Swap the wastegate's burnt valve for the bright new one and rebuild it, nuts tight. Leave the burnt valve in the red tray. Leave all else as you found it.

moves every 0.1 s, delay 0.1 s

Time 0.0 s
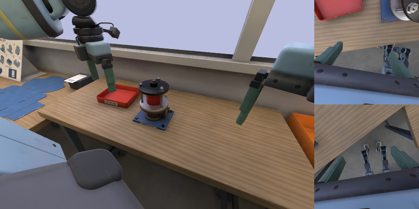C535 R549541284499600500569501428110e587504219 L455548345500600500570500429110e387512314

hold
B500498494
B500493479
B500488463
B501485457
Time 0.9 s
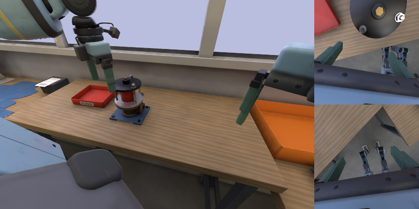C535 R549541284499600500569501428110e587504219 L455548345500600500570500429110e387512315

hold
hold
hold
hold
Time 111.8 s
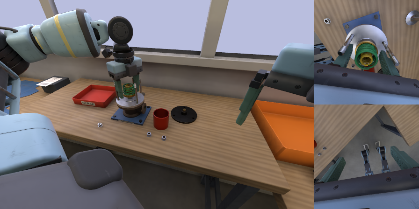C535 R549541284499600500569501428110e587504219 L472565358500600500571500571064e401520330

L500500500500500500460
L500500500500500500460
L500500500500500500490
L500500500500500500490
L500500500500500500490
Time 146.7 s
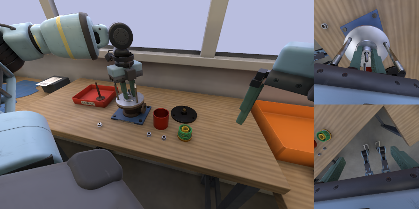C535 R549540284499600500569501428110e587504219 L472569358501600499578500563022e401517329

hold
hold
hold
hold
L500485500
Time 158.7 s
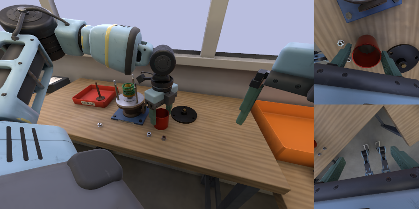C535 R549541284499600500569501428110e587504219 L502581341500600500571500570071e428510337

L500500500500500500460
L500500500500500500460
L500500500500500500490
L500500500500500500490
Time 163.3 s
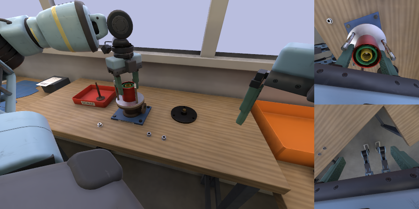C535 R549541284499600500569501428110e587504219 L472562358500600500571500571059e402515329

hold
L500501500500500500513
hold
hold
hold
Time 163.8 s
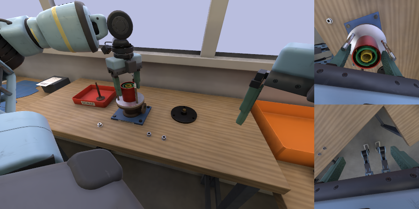C535 R549541284499600500569501428110e587504219 L472562358500600500571500571072e402515329

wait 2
L500483499
L502467499500500500497
L511461499
L522464499500500500493
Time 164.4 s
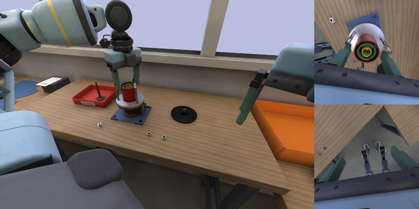C535 R549541284499600500569501428110e587504219 L473553358500600500571500571069e405508327

L537477498
L549492498500500500493e543476504
L554505498e547484507
L554514498500501500493
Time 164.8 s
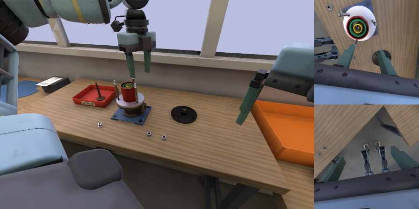C535 R549541284499600500569501428110e587504219 L490545358499600500570501571055e423497328

L551521498
L548527498500500499492e541507512
L544532499e536518516
L540537500e533526518
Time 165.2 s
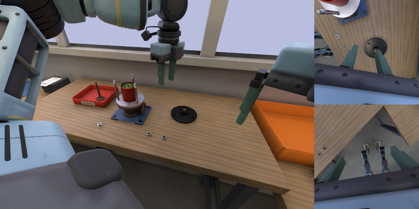C535 R549540284499600500569501428110e587504219 L512554357499600500571501571040e442499333

L535542500e529528516
L528545500e524527513
L517541500e515524511
L508533500e507518508
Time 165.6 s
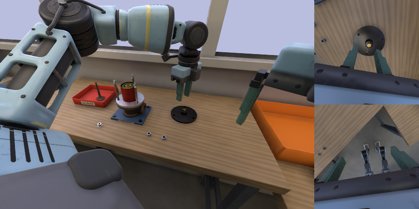C535 R549540284499600500569501428110e587503219 L526573356499600500571501570040e453511339

L503518500e502510504
L501506500
hold
hold
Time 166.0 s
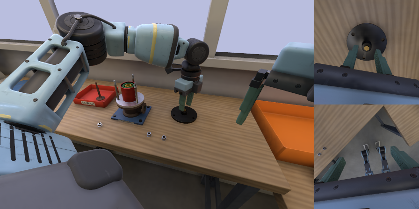C535 R549540284499600500569501428110e587504219 L528579356500600500571500570040e454513340

L499510501
L499520501
L500519500
L500512500
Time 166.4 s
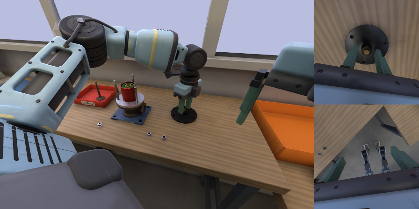C535 R549540284499600500569501428110e587504219 L527585356500600500571500570040e454515340

hold
L499501500
L500500500500500500460
hold
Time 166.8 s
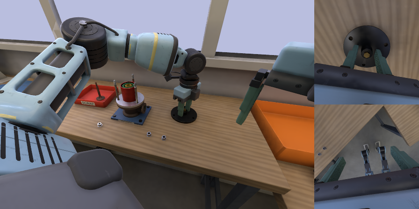C535 R549540284499600500569501428110e587504219 L527587356500600500571500570034e454516341

hold
hold
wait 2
L500496500
L499490500
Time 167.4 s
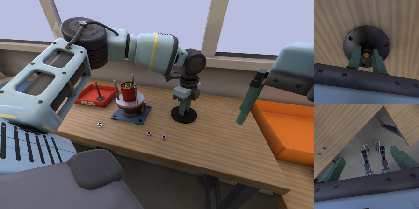C535 R548540284499600500569501428110e587504219 L527587356499600500571500570026e454516341

L497475500
L494462500
L487454500500501500500
L480454500
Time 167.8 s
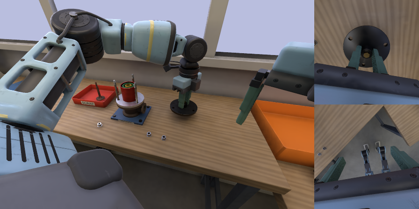C535 R548540284499600500569501428110e587504219 L524572356500600500571500570026e450510338

L474456500500501500500
L469459501e471492496
L465462501
L462465502
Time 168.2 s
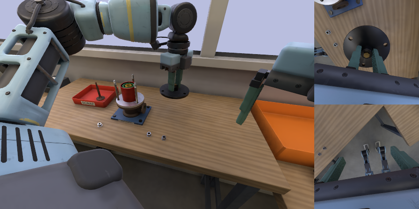C535 R549540284499600500569501428110e587504219 L511554357500600500572500569026e437506336

L460468502500501500500
L458472501
L455476501
L453480502500501501500
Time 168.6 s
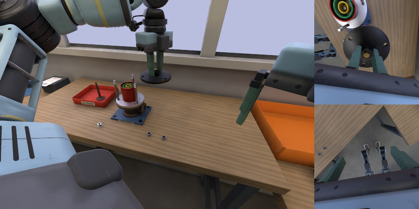C535 R549541284499600500569501428110e587504219 L492541357500600500573499569026e422506333

L452487502e465504489
L454496502e464502485
L466509501e471508490
L480518501e481513497
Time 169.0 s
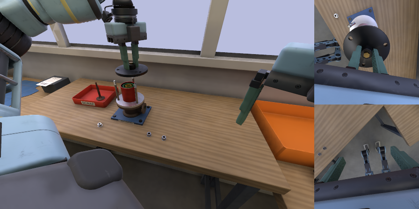C535 R549541284499600500569501428110e587504219 L474540358500600500573500568026e407509329

L492514502
hold
hold
L500499499
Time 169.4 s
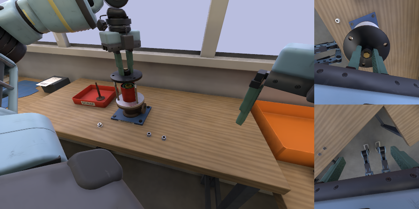C535 R549541284499600500569501428110e587504219 L472544358500600500573500568026e405512329

hold
L500503500
L500506500
L500509500
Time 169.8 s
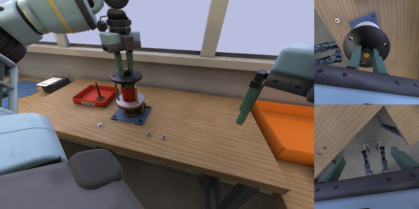C535 R549541284499600500569501428110e587504219 L472545358499600500573500568026e404512329

L500510500499500500500
L500510499
L500510499
L500509500
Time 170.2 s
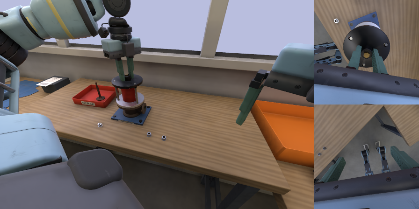C535 R549541284499600500569501428110e587504219 L472550358500600500574501568026e403514329

L500507500
L500504500
L500503500
hold
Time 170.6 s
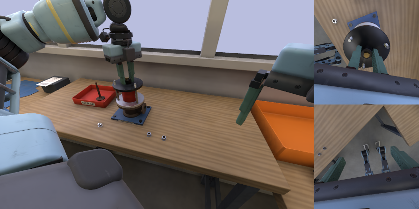C535 R549541284499600500569501428110e587504219 L472553358500600500573501568026e403516330

hold
L500501500500500500514
hold
hold
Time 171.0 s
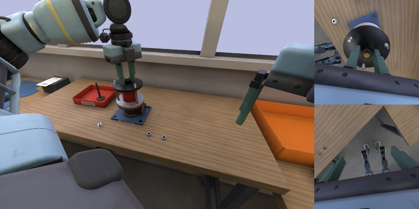C535 R549541284499600500569501428110e587504219 L472553358500600500573500568040e403516330

hold
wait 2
L500487500
L499475499
L493470494500501500500
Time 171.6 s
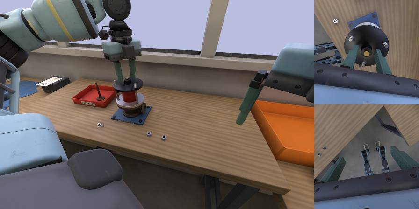C535 R549541284499600500569501428110e587504219 L472547358500600500573501568040e404513329

L484473488500502500494e490492489
L474489483500502500500e479501486
L467505479500502500491e470516486
L471515481e472526491
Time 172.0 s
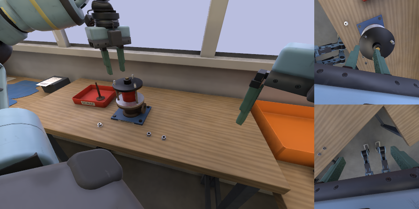C535 R549541284499600500569501428110e587504219 L461542351500600500575500566031e395515324

L477519485e480532497
L481521488500501501496e484539501
L485518491e490531501
L490514493e492519498
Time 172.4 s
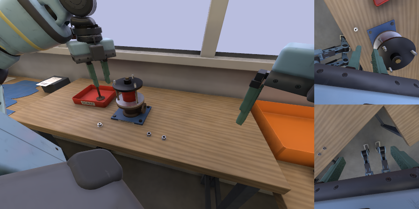C535 R549541284499600500569501428110e587504219 L453550345500600500576500564027e388530323

L493512495e492510495
L494512495500501500500e490501490
L493512496e487493485
L493512496e487486482
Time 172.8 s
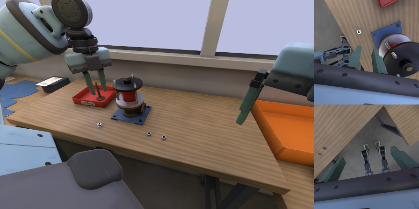C535 R549540284499600500569501428110e587504219 L450556343500600500577500564027e383531319

L493516495499500500495e486479477
L490529493500501500500e484473468
L488540492500502500500e484479468
L489543493500502500500
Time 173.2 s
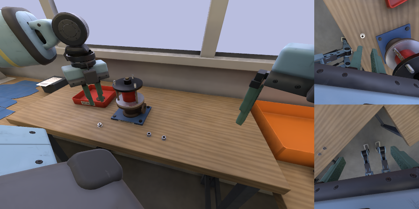C535 R549541284499600500569501428110e587504219 L446568340500600500578501562022e377522307

L493541496500502500500
L496536499
L498526499500501500500
L499513499
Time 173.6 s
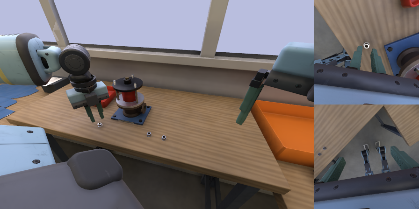C535 R549540284499600500569501428110e587504219 L444583339500600499580501561022e375520304

hold
hold
hold
hold
L500505501
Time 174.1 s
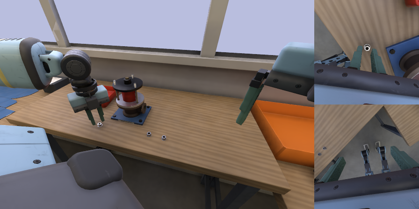C535 R549540284499600500569501428110e587504219 L444584339500600500580501560022e375520304

L500510501501501500500
L500511501
L500509501
L500505500
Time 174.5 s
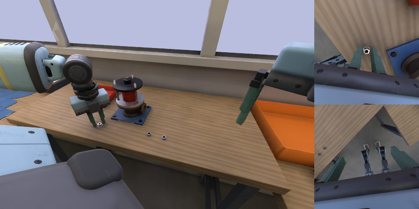C535 R549540284499600500569501428110e587504219 L444589339500600500580500560022e376521305

hold
hold
L500500500500500500478
hold
hold
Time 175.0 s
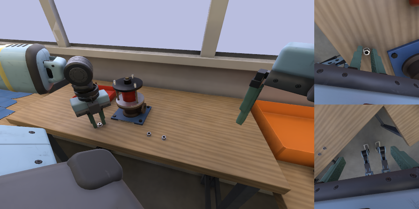C535 R549540284499600500569501428110e587504219 L444589339500600500580500560013e376521305

hold
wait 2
L500495500
L500489500
L500483500e499502499
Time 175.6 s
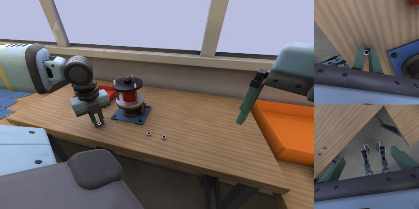C535 R549540284499600500569501428110e587504219 L444587339500600500580500560012e375520304

L500478499
L500476500
L500474500499499500500
L502467499499493500500
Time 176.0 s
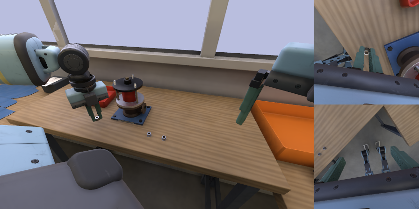C535 R549541284499600500569501428110e587504219 L444578339500600500580500560012e375520304

L503460500500488500500e503499505
L507455502500486500500e508497511
L513454504500485500500e515484512
L522461506500486500500e521477515
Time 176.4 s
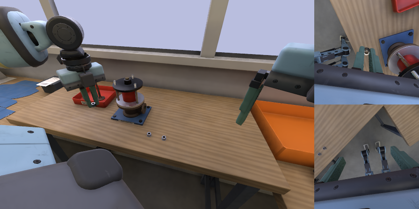C535 R549541284499600500569501428110e587504219 L446559340500600500568500573012e379517307

L529469508500487500500e527473517
L534476510500487500500e530472516
L538482512500487499500e533468512
L541486512500487499500e537464507
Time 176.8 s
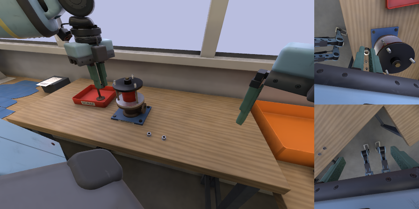C535 R549540284499600500569501428110e587504219 L459546344499600500551501586012e392504314

L544490513501487499500
L544496513501486499500
L533508511501485499500
L520515507500487500500
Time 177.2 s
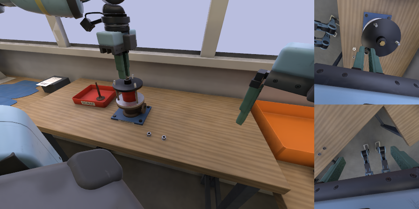C535 R549540284499600500569501428110e587504219 L477543349499600500532500595012e409491316

L508511503500493500500
hold
hold
hold
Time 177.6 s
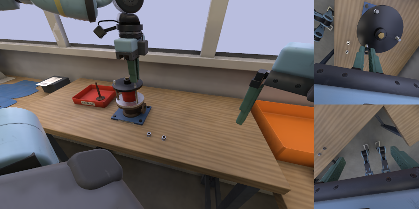C535 R549540284499600500569501428110e587504219 L480547350499600500523500597012e411490316

L498501501
L498503501
L498506500
L499508500
